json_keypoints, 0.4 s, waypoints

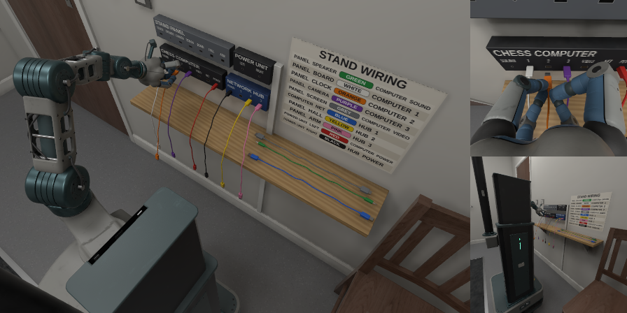R 366 -594 927, 0 -79 -61, -71 43 -55, 8, tips 0 -14 157, 21 0 125, 0 13 159, -14 0 159. Base. Camera -399 66 1693, 35 -50 -80, -82 -58 0
{"arm": {"points": [367.0, -498.6, 1000.3, 376.6, -600.0, 935.2, 356.4, -587.9, 919.5], "thumb": [0.0, -13.8, 157.1], "index": [20.8, 0.0, 124.7], "middle": [0.0, 13.5, 159.1], "ring": [-14.4, 0.0, 159.3]}, "base": [0.0, 0.0, 0.000]}

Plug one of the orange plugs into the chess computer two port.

{"arm": {"points": [366.8, -497.2, 999.0, 373.8, -597.6, 932.9, 359.6, -589.2, 921.6], "index": [20.8, 0.0, 124.6], "middle": [0.0, 5.8, 155.7], "ring": [-4.9, 0.0, 155.0]}, "base": [-0.2, 0.0, 0.000]}
